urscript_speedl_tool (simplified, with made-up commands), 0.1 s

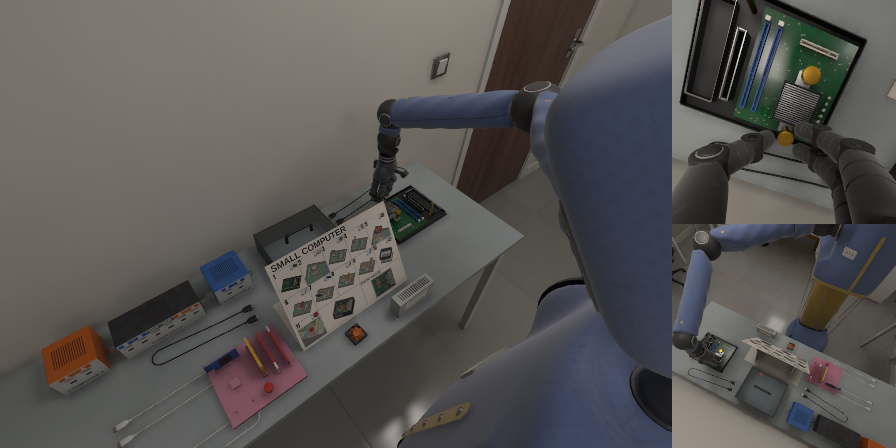R 159 985 1038, 0 100 0, -59 1 -81, 23, tips 0 -23 176, 15 22 179, -15 22 178. Base. Camera 1065, -2 74 67, 100 3 0

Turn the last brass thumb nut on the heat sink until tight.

speedl(in_tool([-0.003, 0.008, 0.008, 0.00, -0.01, -1.85]), a=5)
rq_move(216)
set_thumb([0.000, 0.000, 0.000])
set_index([0.000, 0.000, 0.000])
set_middle([0.000, 0.000, 0.000])
set_base([0.000, 0.000, 0.00])
